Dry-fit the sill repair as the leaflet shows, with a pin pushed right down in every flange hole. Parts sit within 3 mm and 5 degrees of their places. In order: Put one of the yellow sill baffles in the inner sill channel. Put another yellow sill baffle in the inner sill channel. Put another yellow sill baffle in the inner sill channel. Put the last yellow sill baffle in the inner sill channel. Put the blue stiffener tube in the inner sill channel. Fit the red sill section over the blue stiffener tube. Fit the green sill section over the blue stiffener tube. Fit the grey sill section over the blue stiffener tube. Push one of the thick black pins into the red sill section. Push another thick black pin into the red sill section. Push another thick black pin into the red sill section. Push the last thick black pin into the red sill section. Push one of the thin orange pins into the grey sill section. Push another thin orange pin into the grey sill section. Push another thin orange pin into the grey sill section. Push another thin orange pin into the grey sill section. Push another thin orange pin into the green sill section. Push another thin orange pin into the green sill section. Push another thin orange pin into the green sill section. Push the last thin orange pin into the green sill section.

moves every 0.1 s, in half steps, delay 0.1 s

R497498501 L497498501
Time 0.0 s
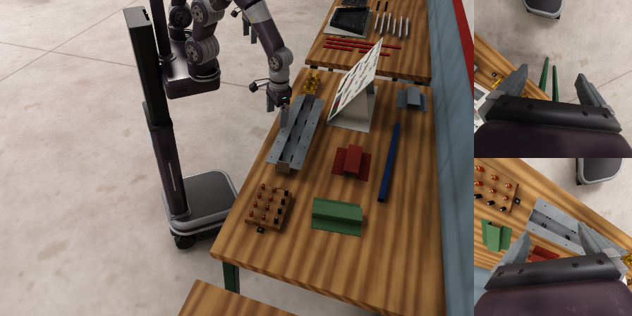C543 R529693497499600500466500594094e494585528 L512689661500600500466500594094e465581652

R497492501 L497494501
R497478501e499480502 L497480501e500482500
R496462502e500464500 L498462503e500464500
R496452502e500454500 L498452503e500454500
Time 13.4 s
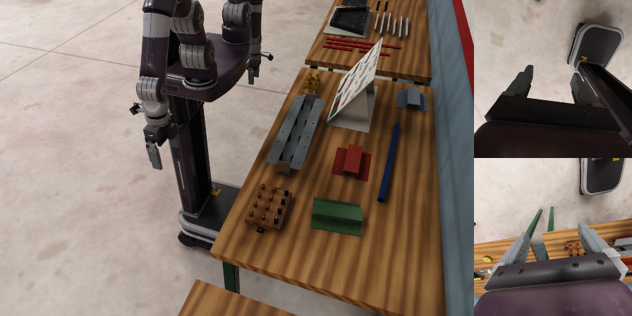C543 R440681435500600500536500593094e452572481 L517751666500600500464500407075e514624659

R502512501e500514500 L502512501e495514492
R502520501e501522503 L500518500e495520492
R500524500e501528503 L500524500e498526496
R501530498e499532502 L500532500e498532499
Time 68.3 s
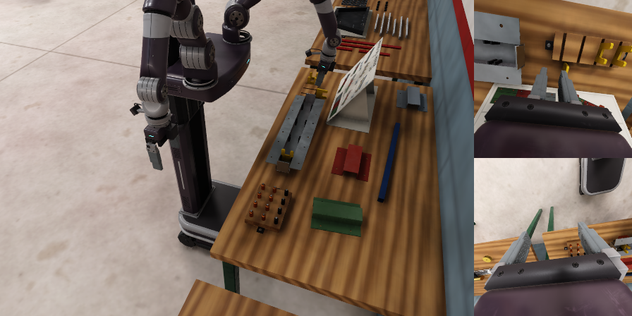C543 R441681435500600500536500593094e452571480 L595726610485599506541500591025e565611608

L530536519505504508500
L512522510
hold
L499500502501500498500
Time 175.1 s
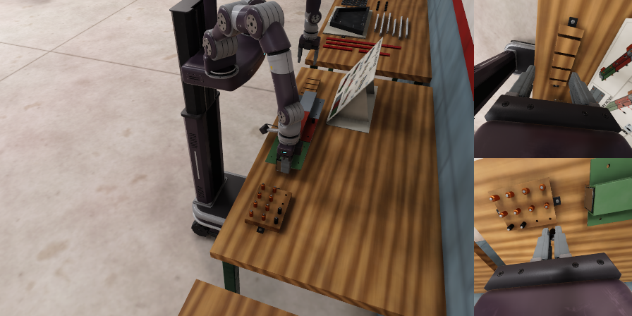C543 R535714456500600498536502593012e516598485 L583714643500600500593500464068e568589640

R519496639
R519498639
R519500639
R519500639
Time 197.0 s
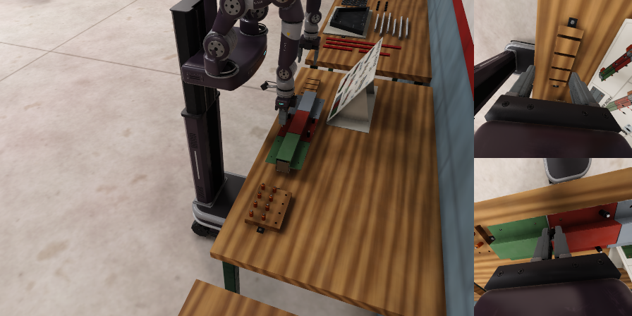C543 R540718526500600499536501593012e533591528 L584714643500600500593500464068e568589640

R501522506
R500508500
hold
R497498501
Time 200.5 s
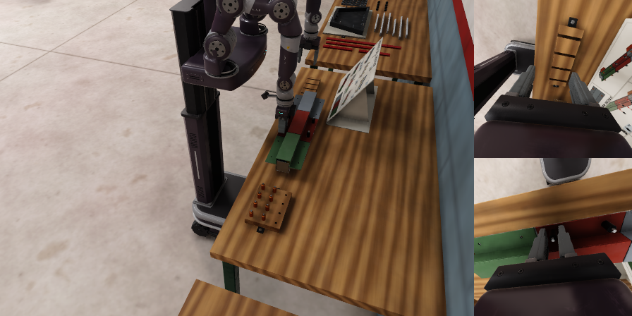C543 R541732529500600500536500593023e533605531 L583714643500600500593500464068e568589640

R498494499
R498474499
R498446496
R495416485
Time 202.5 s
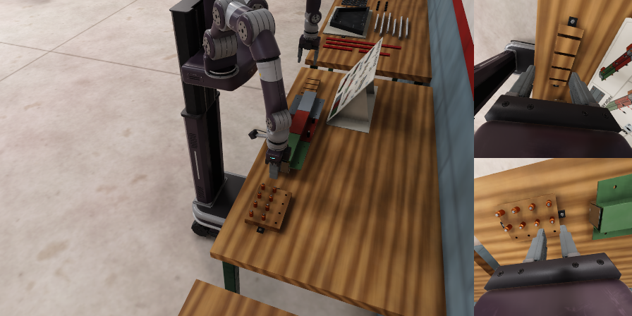C543 R526723454500600501535499594029e510605484 L583714643500600500593500464068e568589640

R498548499
R497528501
hold
hold
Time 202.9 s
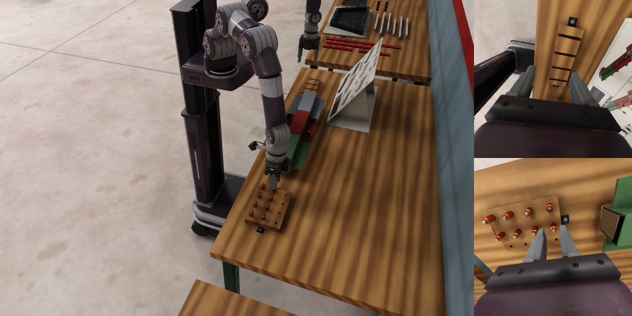C543 R526733453500600500535500594029e512613481 L583714643500600500593500464068e568589640

hold
hold
R499498502
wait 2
R500498504
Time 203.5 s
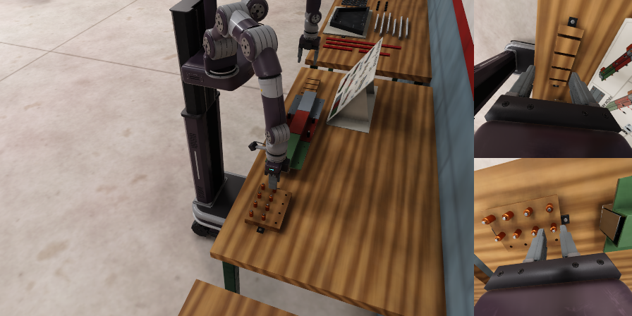C543 R526733453500600500535500594029e512613481 L583714643500600500593500464068e568589640

hold
R499498502
hold
hold
R502522501
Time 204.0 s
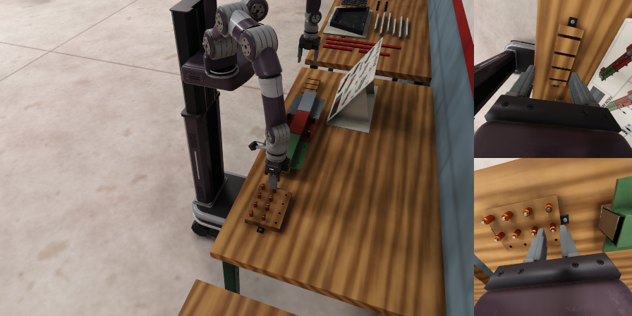C543 R526733453500600500535500594029e512613481 L583714643500600500593500464068e568589640

R503544502500502500494
R502542501
R500524500
R497508501
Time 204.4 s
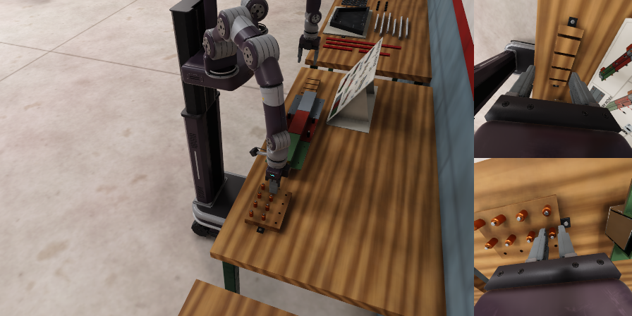C543 R526741453500600500536500593023e513619480 L583714643500600500593500464068e568589640

R497500501500500500477
R499498502
hold
R499498502
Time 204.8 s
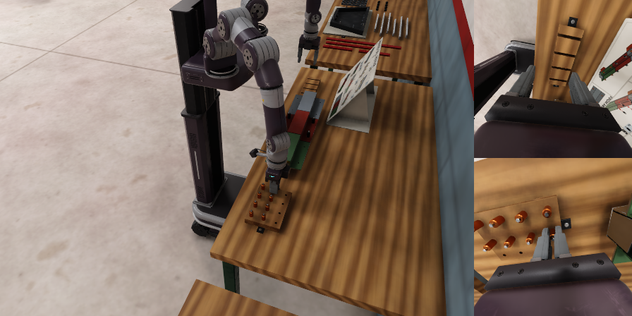C543 R526742453500600500536500593012e513621479 L583714643500600500593500464068e568589640

R499494502
R499472502
R500442504
R506410520
R516394538
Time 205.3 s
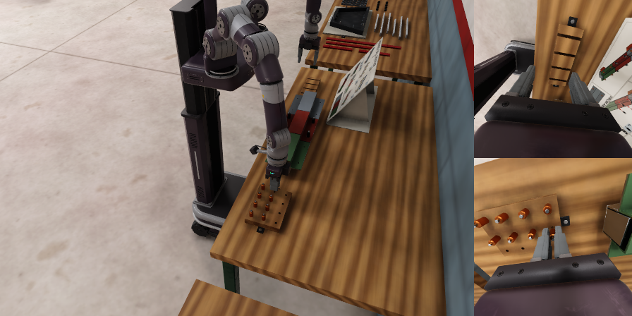C543 R526736453500600500536500593012e513615481 L583714643500600500593500464068e568589640

R533410571
R549438599
R557468616
R560488623
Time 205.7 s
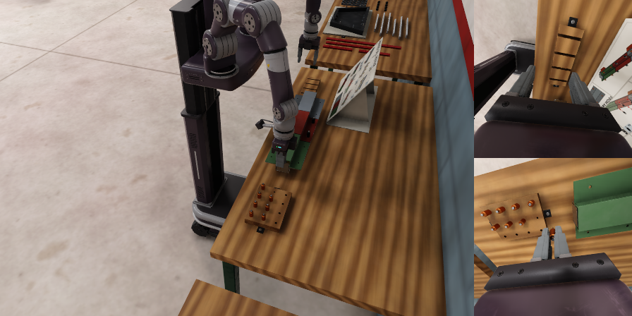C543 R533718467500600499536501593012e515598493 L583714643500600500593500464068e568589640

R559498624
R557500623504500498500
R559498624
R559498624
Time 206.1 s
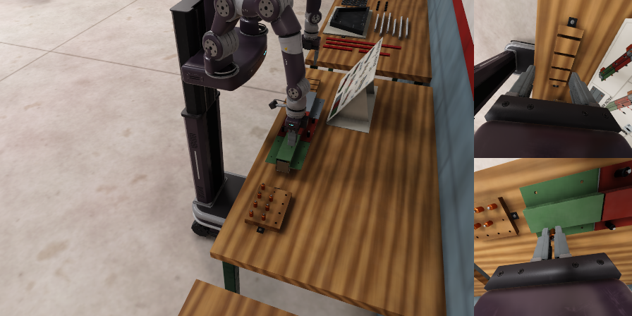C543 R546716492499600499536501593012e525594509 L584714643500600500593500464068e568589640

R559500624
R559500624
R560500623
R559500624
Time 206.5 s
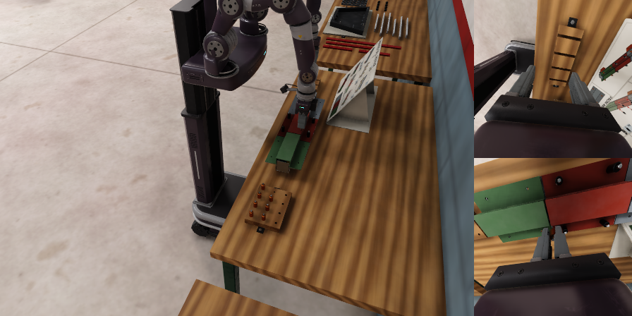C543 R559716518500600499536501593012e533594526 L583714643500600500593500464068e568589640

R559500624
R559498624
R560498623
R559500624
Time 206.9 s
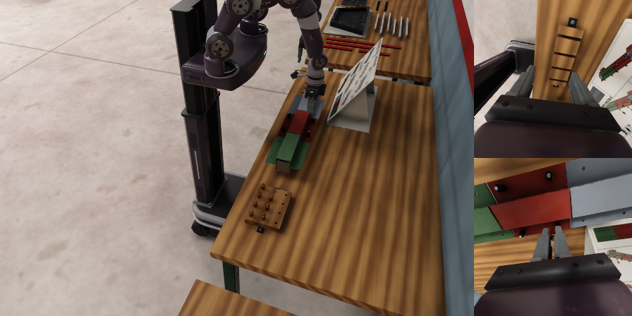C543 R573716544500600499536501593012e539597544 L584714643500600500593500464068e568589640

R557502623
R556502618
R548508601
R537516580504500498500
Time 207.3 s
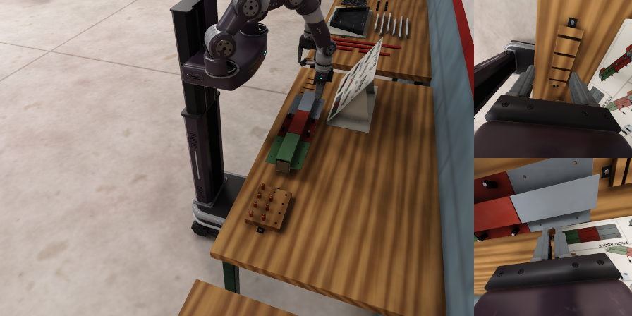C543 R585717569500600499537502593012e543605559 L584714643500600500593500464068e568589640

R522530547
R509538520503500499500
R500526504
R497508501
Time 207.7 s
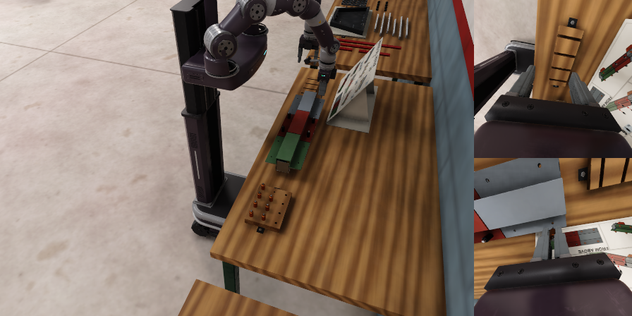C543 R591723580500600500537500593012e547614565 L584714643500600500593500464068e568589640

hold
R497498501
hold
hold
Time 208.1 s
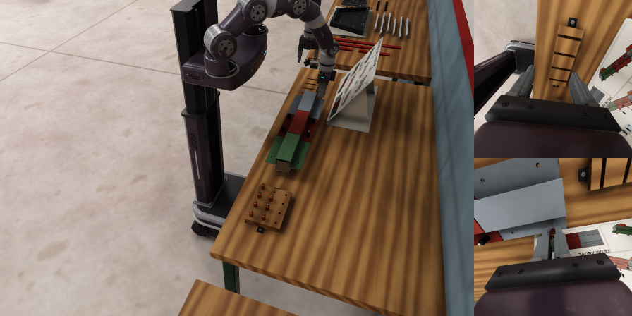C543 R591724581500600500537500593012e547614565 L583714643500600500593500464068e568589640

hold
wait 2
R498506496
R497512493
R497518493
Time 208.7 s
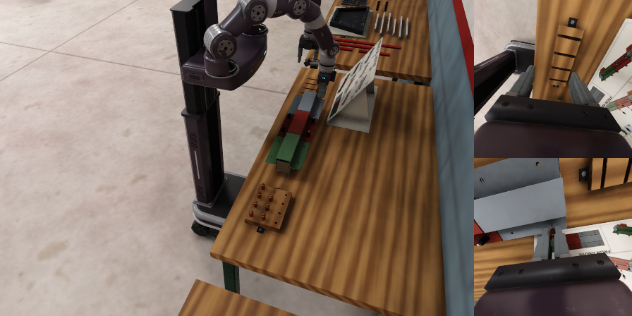C543 R591725580500600500536500593012e547615565 L583714643500600500593500464068e568589640

R498520496
R497518498
R497510501
hold
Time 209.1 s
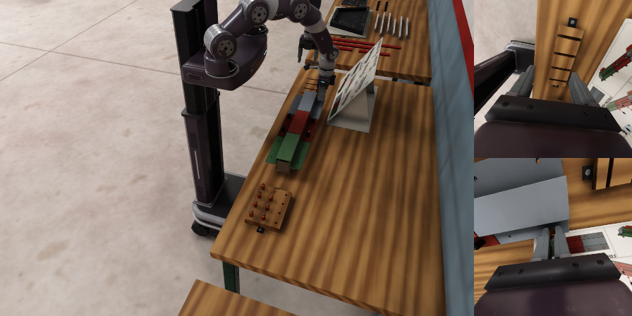C543 R591729580500600500537500593012e548618565 L584714643500600500593500464068e568589640

hold
R497498498
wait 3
R497498498
hold
hold
R496506495
R496514495
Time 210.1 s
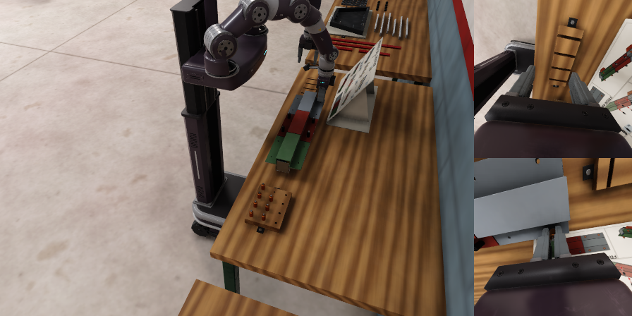C543 R591729580500600500536500593012e548619565 L584714643500600500593500464068e568589640

R495512497
R495504497497500501511
hold
R497502498500500500500
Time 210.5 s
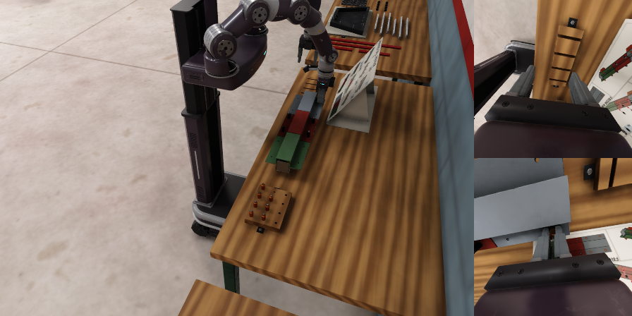C543 R591731580500600500536500593016e549620565 L584714643500600500593500464068e568589640

hold
R498494499
R498472499
R494446494
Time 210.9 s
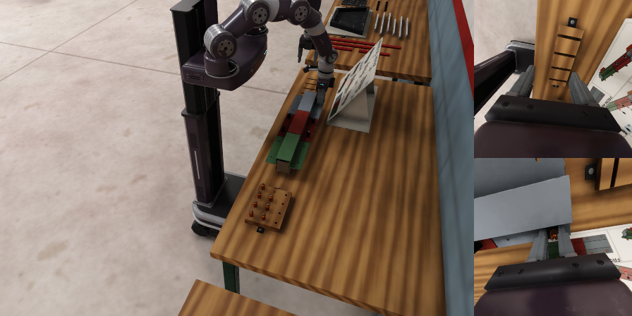C543 R591732580500600500536500593023e549620565 L584714643500600500593500464068e568589640

R481426474
R466422448
R451448417
R436480396
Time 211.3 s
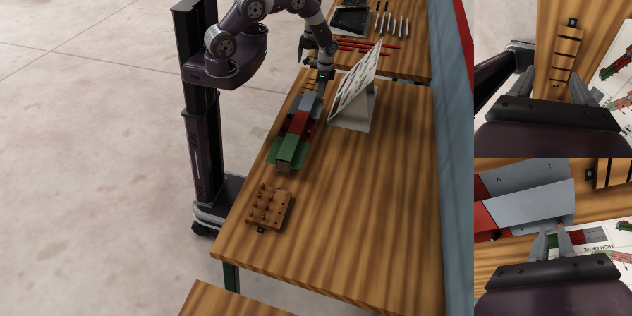C543 R588718574501600500536499593023e544607561 L584714643500600500593500464068e568589640

R430498385
R430500385499500502503
R430500385
R428500386497500501500
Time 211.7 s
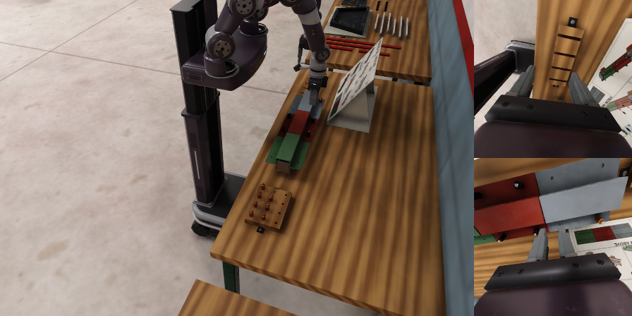C543 R574716552500600501536499593026e539598548 L584714643500600500593500464068e568589640

R427500383
R429500384
R429500384
R429500384
